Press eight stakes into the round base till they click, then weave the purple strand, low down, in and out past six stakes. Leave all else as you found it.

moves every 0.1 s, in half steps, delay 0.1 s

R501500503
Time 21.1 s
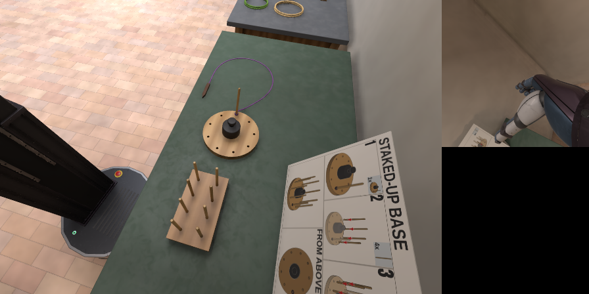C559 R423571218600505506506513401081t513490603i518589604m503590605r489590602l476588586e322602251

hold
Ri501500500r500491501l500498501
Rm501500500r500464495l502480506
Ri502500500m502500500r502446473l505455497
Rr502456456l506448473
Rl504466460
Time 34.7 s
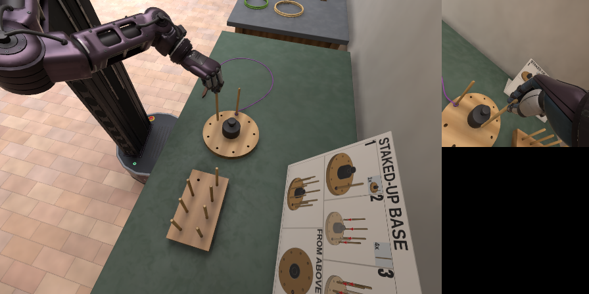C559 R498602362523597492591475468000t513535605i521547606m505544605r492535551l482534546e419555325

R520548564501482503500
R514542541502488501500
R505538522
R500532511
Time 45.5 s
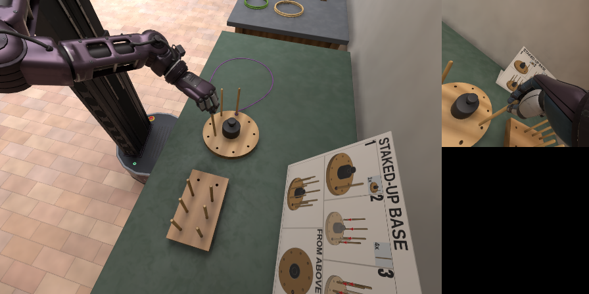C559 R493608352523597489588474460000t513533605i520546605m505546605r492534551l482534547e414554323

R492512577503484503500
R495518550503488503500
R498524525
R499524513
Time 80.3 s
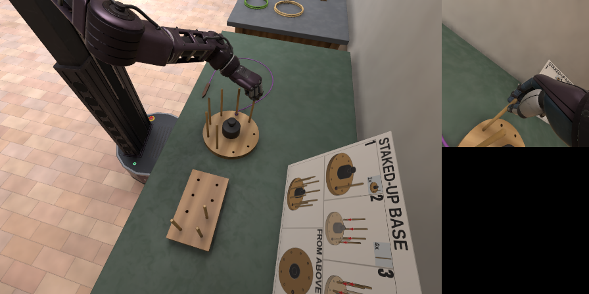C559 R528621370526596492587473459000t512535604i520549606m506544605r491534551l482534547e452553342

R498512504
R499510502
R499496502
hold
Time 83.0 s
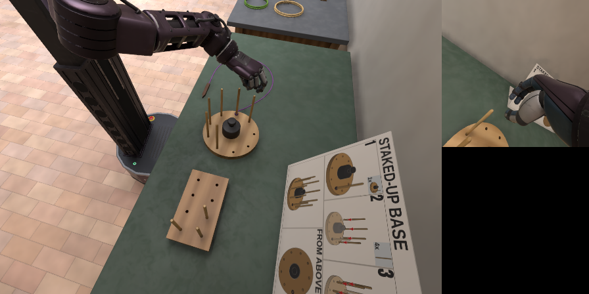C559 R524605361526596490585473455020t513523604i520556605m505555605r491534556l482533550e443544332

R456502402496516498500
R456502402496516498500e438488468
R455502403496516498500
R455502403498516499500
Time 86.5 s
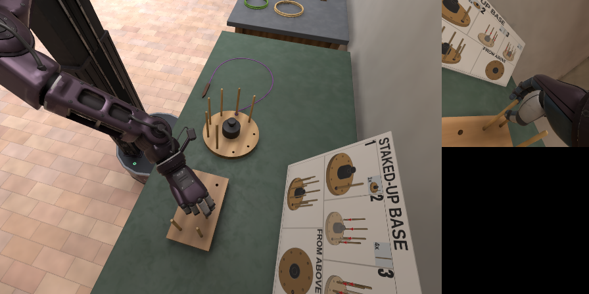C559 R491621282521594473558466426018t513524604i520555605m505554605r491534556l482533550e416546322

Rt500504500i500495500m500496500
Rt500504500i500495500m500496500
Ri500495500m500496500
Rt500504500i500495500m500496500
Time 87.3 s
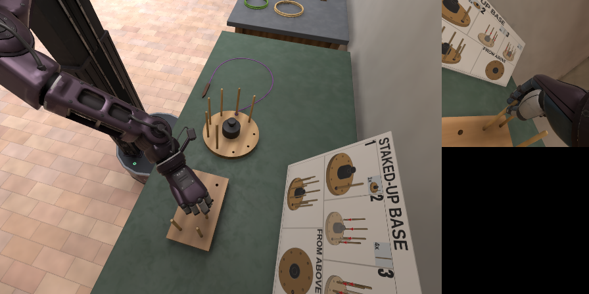C559 R491621282521594473558466426002t513531605i521544606m505545606r491534556l482533550e416546322

R499496502t500504499i499499499r500500498l501501498
R499486502t500508498i499497498m500499499r500500497
R501470503
R502444505t502507498i500499499m500497499r500500498l500500498
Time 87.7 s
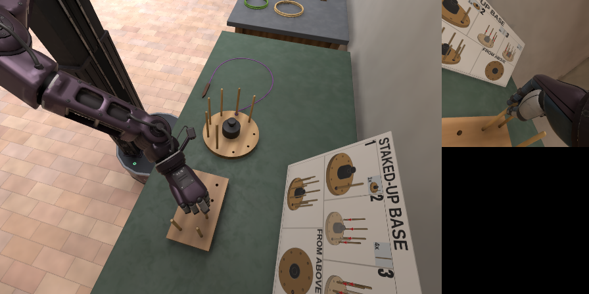C559 R491618282521594473558466426000t511531605i520541605m505545605r491534553l482534548e414545322

R508424517500498500500
R522438545500490500500i500502500r500501498
R539468574501482503500e509490500
R553492592501478503500e527496503
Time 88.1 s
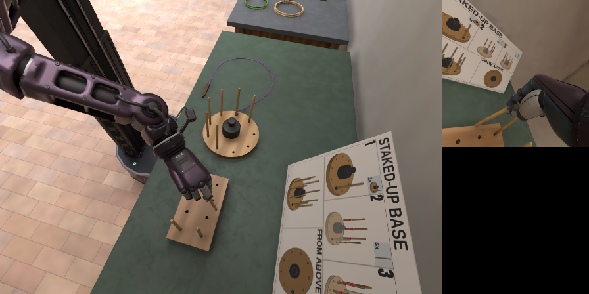C559 R495607290522594475562467429000t512531604i519541605m506545606r492534551l482533546e411541321

R559500599501476503500e537500506
R556502600503476503500e541504507
R555502603503476503500e546504510
R554502601502476501500
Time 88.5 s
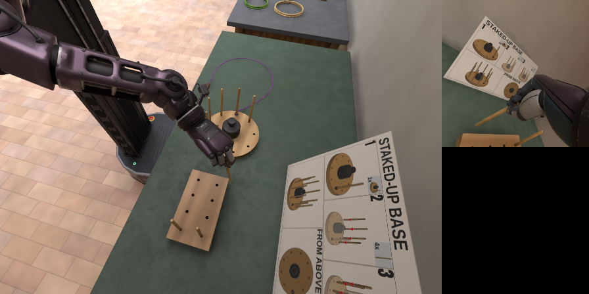C559 R505607308523595479573469439000t512531604i519541605m506546606r492535551l482533546e417541322

R556502601502476501500
R554504599503476503500
R556502601503476503500
R556502601501476503500
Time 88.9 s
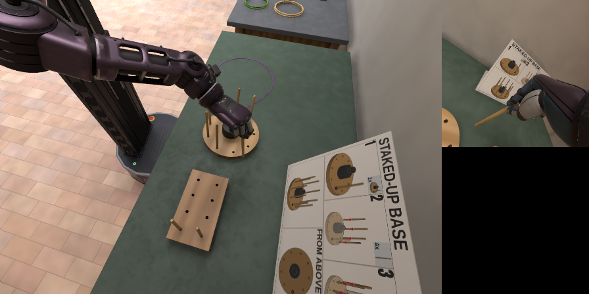C559 R518608330525596485583471453000t512531604i519541605m506546606r492535551l482533546e430543326

R554502601502476501500e562500528
R552502595502478501500e560502531
R547502587501480503500e552502530
R534510566501484503500
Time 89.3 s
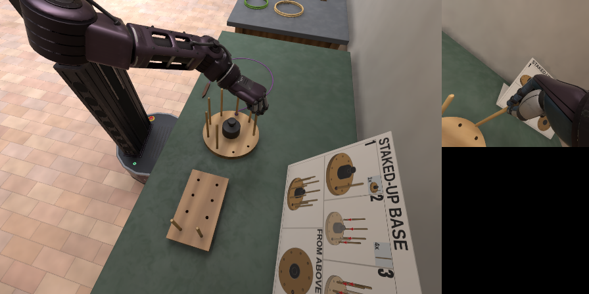C559 R529609350525596490590473466000t512531604i519541605m506546606r492535551l482533546e443544332

R522516543502490501500
R510520522
R504524511500498500500
R500516504t503506498i501502500
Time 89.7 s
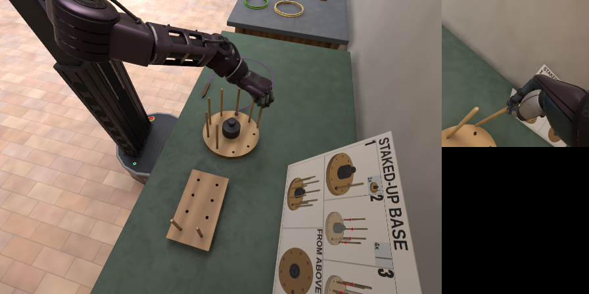C559 R532613355525597492592474470000t512531604i519541605m506546606r492535551l482533546e447547335

hold
hold
hold
hold
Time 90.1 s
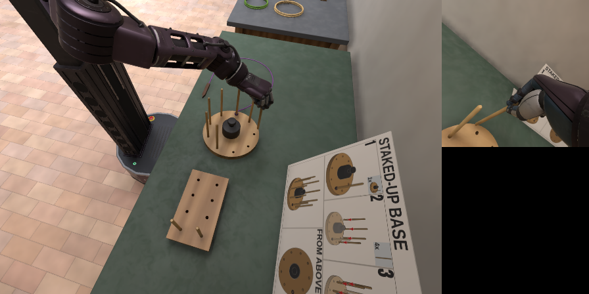C559 R532614355525597492592474471000t514532604i520541605m506545605r492535551l482533546e447547336

R497500501
R495504498498500499500
R493506497497500501500
R492506494497500501500
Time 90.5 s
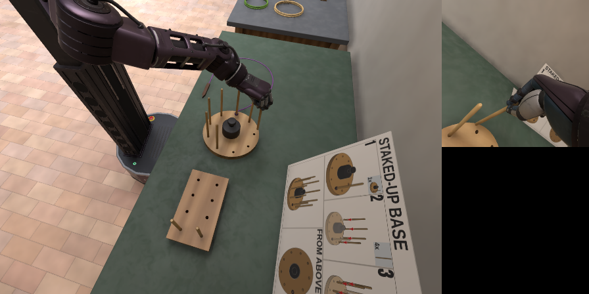C559 R532615355525596491592474471000t514532604i520541605m506545605r492535551l482533546e447547336

R492504494497500501500t500506499m499496498
R494504495497500501500
R493506497497500501500t499505499i499499499m500497499
R495508498
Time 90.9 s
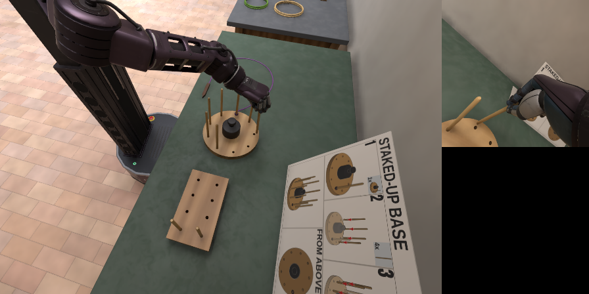C559 R530616353524597490592474471000t513532605i520541605m505545605r492535551l482533546e446548335

R497510501498500499500
R499510502
R498510504
R499498502
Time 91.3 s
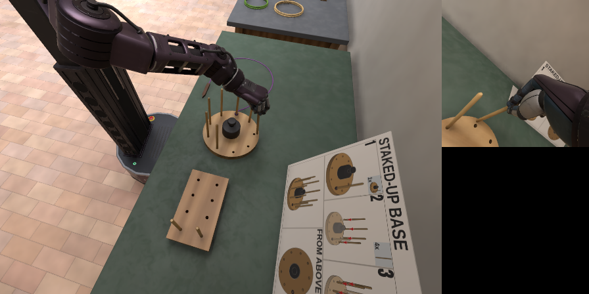C559 R530618353525596489592473471000t512532605i519539604m505546606r492535551l482533546e446549335

Rt502506498i501503500
hold
hold
R498498504
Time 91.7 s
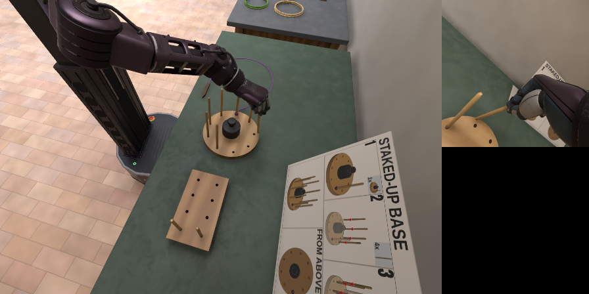C559 R530618353524596489592474472000t513533604i519538604m506547606r492535551l482533546e446549335

hold
hold
R499492502
R499486502
R499484502t500504499i501504501m499495497
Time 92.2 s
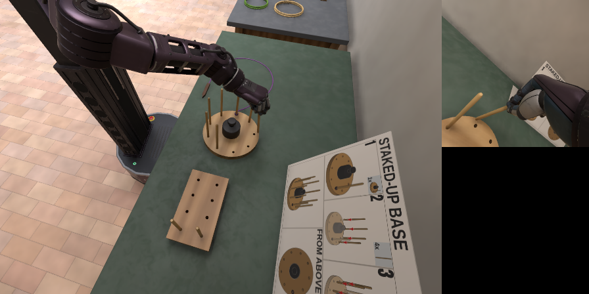C559 R530617353524596489592474472000t513533604i519538604m506547606r492535551l482533546e446548335

R497486501
R497490501
hold
hold
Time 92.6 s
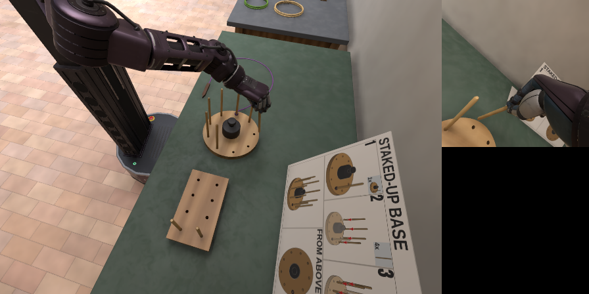C559 R530615353524596489592473472000t512533604i519539604m505546606r492535551l482533546e445548334

hold
R498498504
hold
Ri500502500m500496499
hold
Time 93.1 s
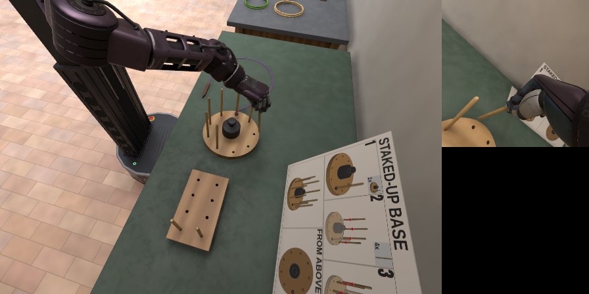C559 R530615353524596489592474471000t512533604i519539604m505546606r492535551l482533546e445547334

hold
R498500504499500502500
R496504505498500505500
R495506506497500507500
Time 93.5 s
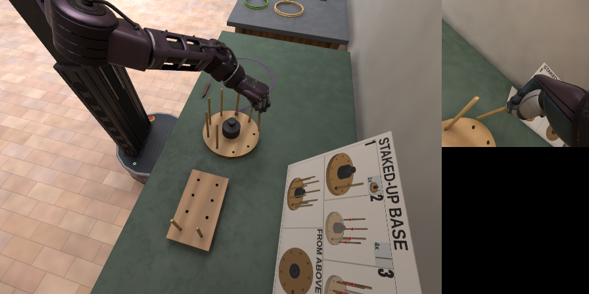C559 R530615353523597489592474472000t512532605i519539604m505546606r492535551l482533546e446547335

R494506508497500507500
R493506510496500509500
R494508508
R498510505497500503500
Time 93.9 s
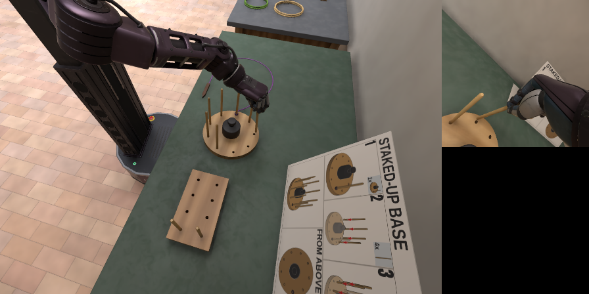C559 R529616354518597486594479472000t512532605i519539604m505546606r492535551l482533546e447547336

R499512502
R499512502
R501512503499500502500
R497496501500500500500
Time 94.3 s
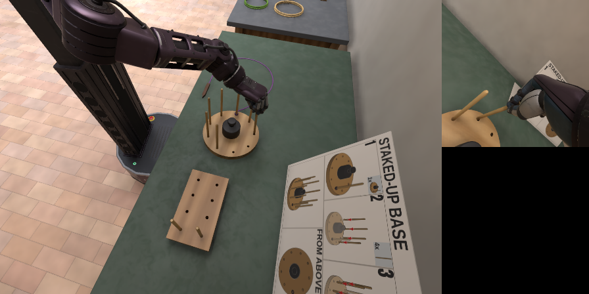C559 R529618354517597485594479472000t512533604i518538604m505546606r492535551l482533546e448548336

Ri501504501m500495497
R497494501t502505499i501502501m500495498
hold
hold
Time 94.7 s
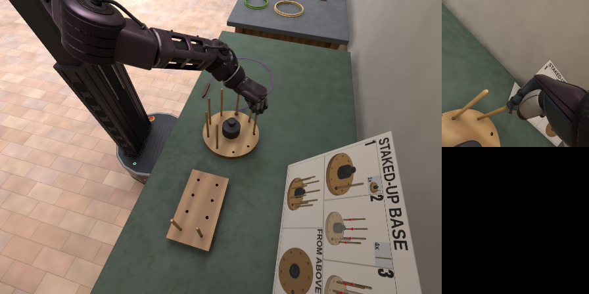C559 R528618354517597485594479472000t512534604i519539604m505546606r492535551l482533546e447548336

Rt501505499
R497502501t501507498i499498499m500494497
R497506501r500501499l500501499
R497510501r500501498
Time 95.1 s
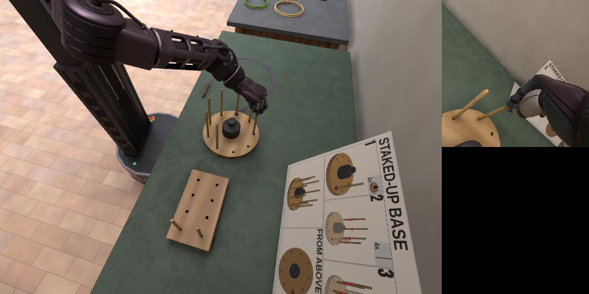C559 R528619354517597485594479472000t512535604i520540605m505545606r492535551l482533546e447549336

R498512504t501505499
R498514504t502505498
R499516502t502506498
R499514502m500495498l501500499
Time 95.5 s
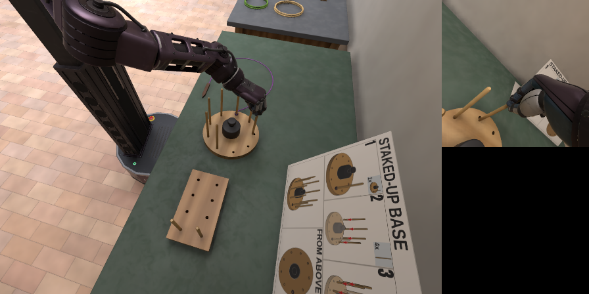C559 R528620354517597485594479472000t511536604i519540605m505544605r492535549l482534545e448549337

R499514502r500500499
R499510502l500500499
hold
hold
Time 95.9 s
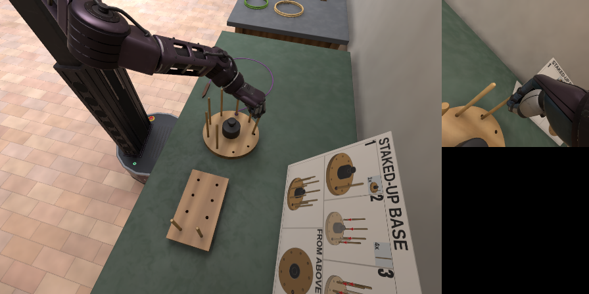C559 R528623354517597485594479472000t512536604i519541605m505542605r492535549l482534544e448551337

hold
Rt501503499i500499499m500498499
Rr500500501l501500501
hold
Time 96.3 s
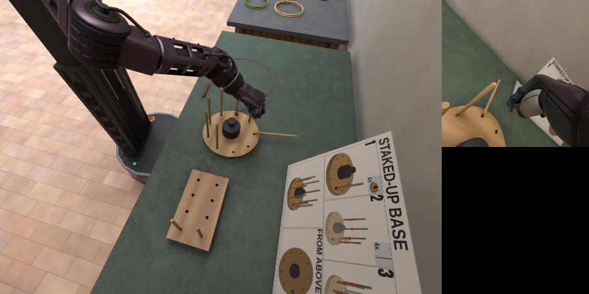C559 R528623354517597485594479472000t512536604i519541605m505542605r492535548l482534544e448551337

Rr500499502
Rl500500501
hold
Rt501503499i499499500
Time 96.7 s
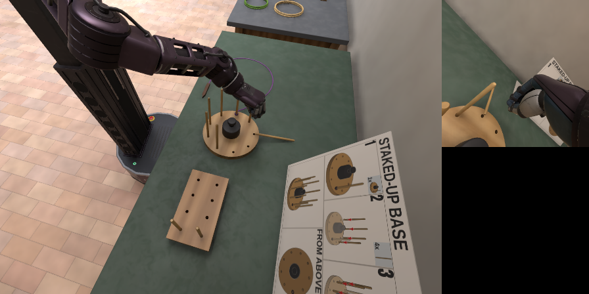C559 R528623354517597485594479472000t512536604i520542605m505543605r492534550l482534546e448551337

Rt501495501i502509503m500496497
Rt500480503i499525504m499489482r500500501l500499501
Rt498463501i495540500m499490467r500500502l501499502
Rt499466500i493536497m500498463l501499503
Rt501473497m501503477r500500502l500499503
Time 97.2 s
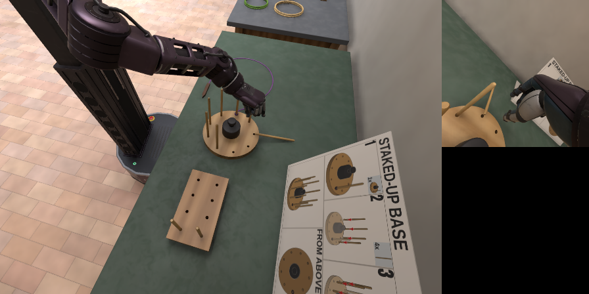C559 R528623354517597485594479472028t511511607i518572608m504531580r492534552l482533547e448551337

Rt502484496i496512496r500500502l500499502
Rt501491498i498505498m501502497
Rr500500502l500500501
hold
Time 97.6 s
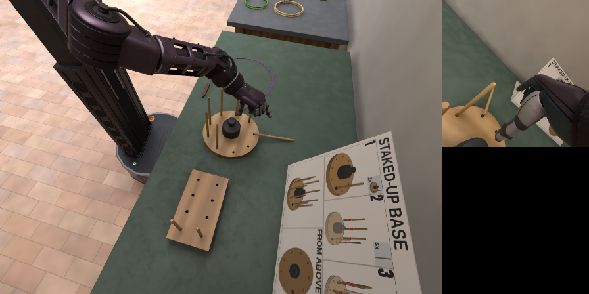C559 R528623354517597485594479472060t512489603i513587605m505536563r492534555l482532550e448551337

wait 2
R499494502502502501500t500509500i499492498
R501486503502506501500t501514496i500488492
R505474502504514500500t500516490i500487490
R510466502506520501500t500513487i501490488
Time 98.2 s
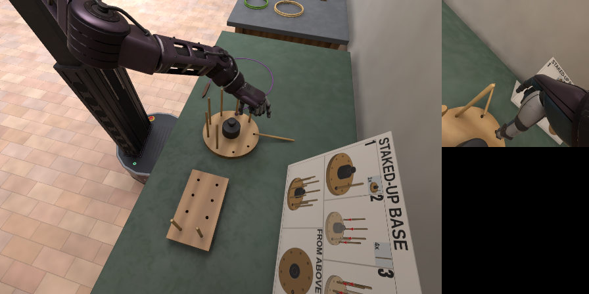C559 R528622354517598486593480470048t513497603i512578603m505536563r492534555l482532550e448551337

R514456502510526502500t500511490i501490493
R515450500510528502500t501511495i501489496e516472507
R514452502510526502500t501510498i501491499
R512458503507522503500t501504500i500499500m500500499
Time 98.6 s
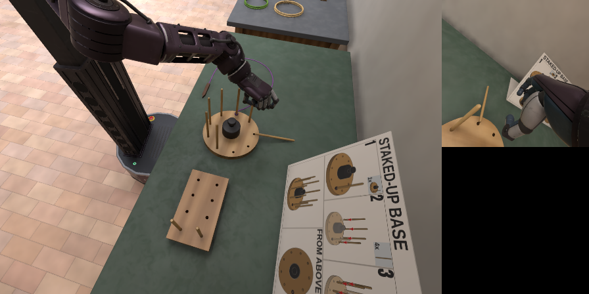C559 R531613354513599490586483452022t513515591i514563591m505536563r492534555l482532550e451546339

R507468503505516502500t500503499i500498499m500500498r500500498l501501498
R504480502504510502500t500505500i500495500m500500499r500499500l501500500
R501490503t500501500i500495500m500500501
R499496502500502500500t500502501i500496501m500500501l500500501
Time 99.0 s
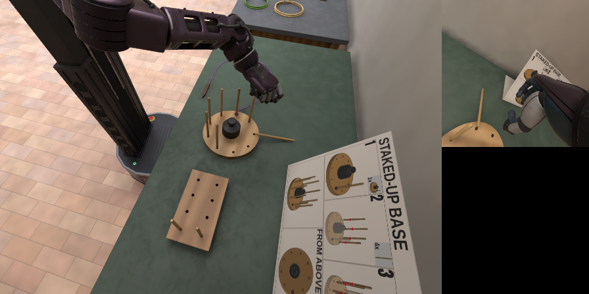C559 R533608354511599493581487443014t514521590i514558591m505537561r492534554l482533549e453544340

Rt500502500i500498500r500500501
Rt500502500i500499500
Rt500501499i500497499m500500499r500501500l500500499
Rt500501500i500499500m499500500l501500500
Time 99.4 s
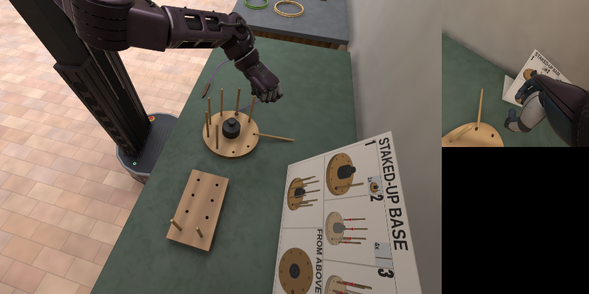C559 R533608354511599492581487442010t514523590i515555591m505536562r492534555l482533550e453544340

Rt500501499i500497499m500500499l500500499
Rt501500500i500501500m500500501l500500501
R497498503
Rm500500501
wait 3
R496498498 B500500501
R494498495500502500500 B501500503
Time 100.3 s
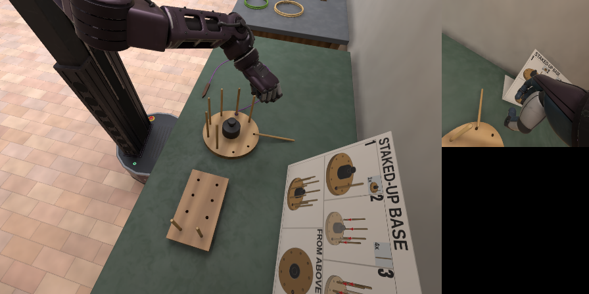C559 R533608354511599492581487442010t515523590i515555591m505536563r492534555l482533550e453544340

R491498491 B501500505
R488500488500504500500 B501500507
R484500486 B501500509
R481498483498504499500 B502500510
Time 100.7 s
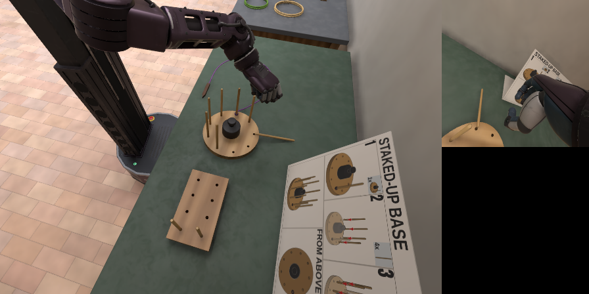C559 R533608354511599493580487442010t515523590i515555591m505536563r492534555l482533550e453544339

R480498480498506499500 B502500511
R478498475500506500500 B502500513
R475498473500506500500 B503500514
R472498470500506500500 B503500516
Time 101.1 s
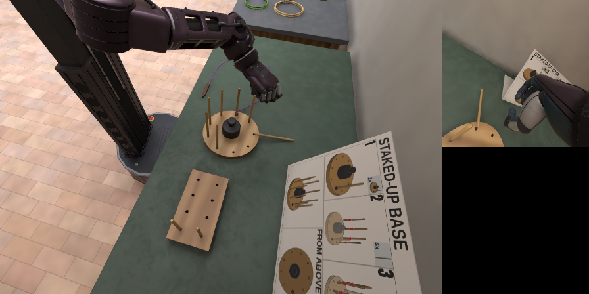C559 R533607354511599492581486442010t515523590i515555591m505536563r492534555l482533550e454544338

R472500470500508500500 B503500517
R469498466500508500500 B503500518
R466498463500508500500 B503500519
R465498460500508500500e470490478 B503499520
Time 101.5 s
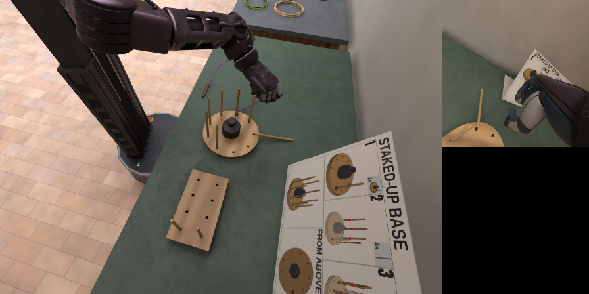C559 R533607354511599492580486442010t515523590i515555591m505536563r492534555l482533550e455543337

R463500460500508500500 B504499522
R462498457500510500500 B504500522
R460500456500510500500 B504500523
R460498456500510500500 B504500524
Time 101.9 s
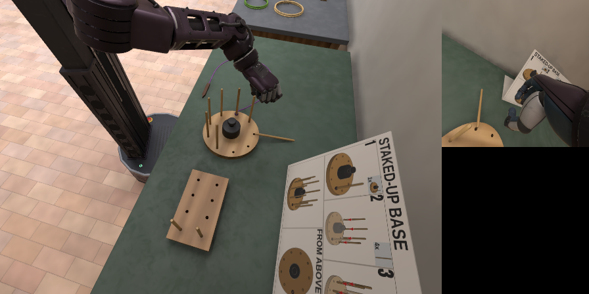C559 R533608354511599492580486442010t515523590i515555591m505536563r492534555l482533550e456542335

R459498455500510500500 B505500524
R458500453499510502500 B505500524
R458500453499510502500 B504500525
R458500453500510500500 B504500525
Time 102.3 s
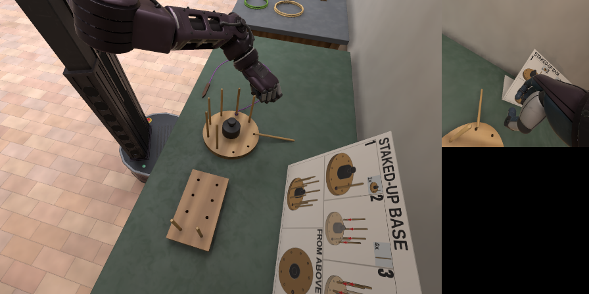C559 R533608354511599492581486442010t515523590i515555591m505536563r492534555l482533550e457541335

R456498452500512500500 B504500525
R458498453500512500500 B505500525
R458498453500510500500 B505500525
R459498453500510500500 B504500525
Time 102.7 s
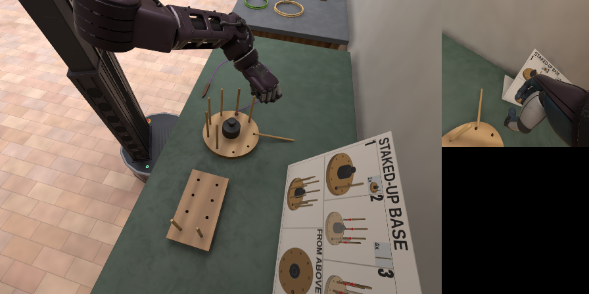C559 R533607354511599493580486442010t515523590i515555591m505536563r492534555l482533550e458540335

R459500453500510500500 B504500524
R459500455500510500500 B504500524
R460500456497510501500 B504500523
R464498458497510501500 B504499522
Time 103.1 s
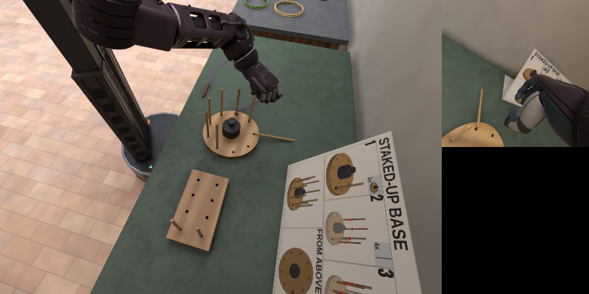C559 R533608354512599493581486442010t515523590i515555591m505536563r492534555l482533550e458539335

R463498460500510500500 B504499521
R465500460500508500500 B504500521
R466500463500508500500 B503500520
R469498466500508500500 B503500518
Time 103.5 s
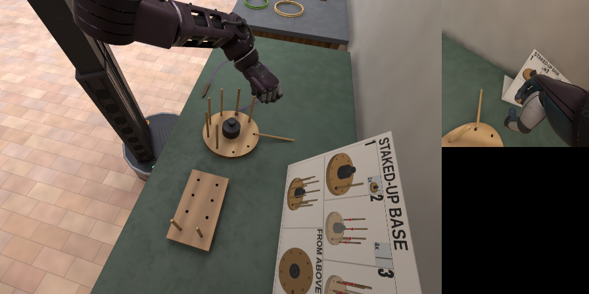C559 R533608354512599492580486442010t515523590i515555591m505536563r492534555l482533550e459538336

R471498467500508500500 B503500517
R472500470500506500500 B503500516
R475500473500506500500e468498492 B503500515
R478500475499506502500e472500494 B502500513
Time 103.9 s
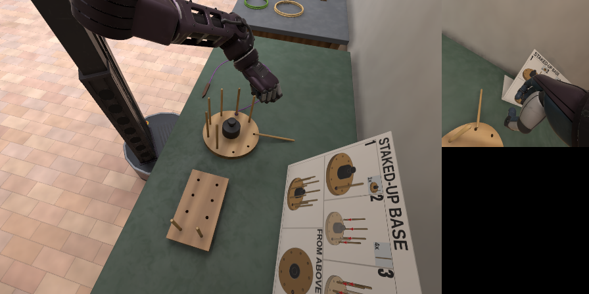C559 R533607354512599492581486442010t515523590i515555591m505536563r492534555l482533550e459536337

R481498478499506502500e476502494 B502500512
R482498481500504500500 B502500510
R485500485500504500500 B502500509
R490500489 B501500507
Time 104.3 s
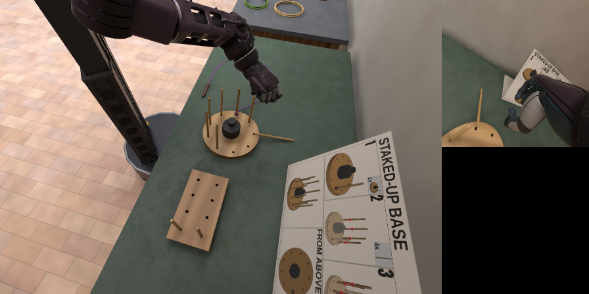C559 R533607354511599492580486442010t515523590i515555591m505536563r492534555l482533550e458536337

R491500491500502500500 B501500506
R494498495
R496498498 B500500502
hold
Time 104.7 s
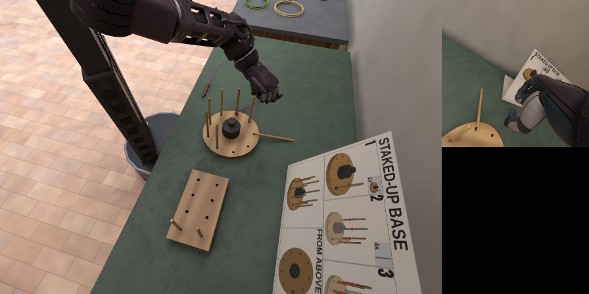C559 R533607354511599492581487442010t515523590i515555591m505536563r492534555l482533550e458536338

hold
R499500502
hold
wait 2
R501502503502504501500
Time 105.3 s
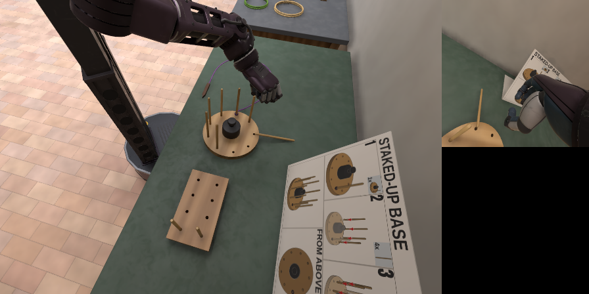C559 R533608354511599493581487442010t515523590i515555591m505536563r492534555l482533550e458536338

R504504502504508502500
R506508501508516501500
R510512498512524503500
R511518496514532504500
